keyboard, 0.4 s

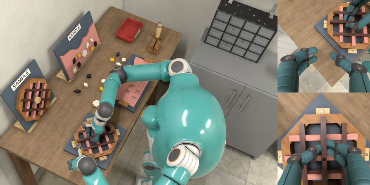R -67 1413 758, -25 96 -8, -38 -3 92, 8, tips 0 -12 145, 12 13 146, -12 12 147. L -104 1341 592, -19 87 46, 93 1 36, 30, tips 0 25 146, 12 -23 146, -12 -23 146. Base. Camera 1462, 10 80 60, 99 -12 0

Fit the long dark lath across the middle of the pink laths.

R> z6 thumb 0 -10 3 index 0 9 2 middle 0 10 2
